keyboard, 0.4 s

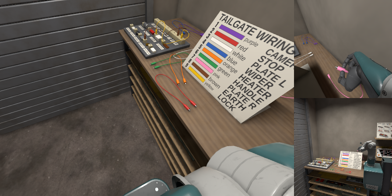R 602 234 444, -40 86 32, 60 -1 80, 2, tips 18 34 106, 20 57 108, 6 46 63, -10 43 55, -22 42 50. Base. Head -25 52. Camera 1328, 0 79 62, 100 0 0

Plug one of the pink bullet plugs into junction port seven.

> r31 s1 x1
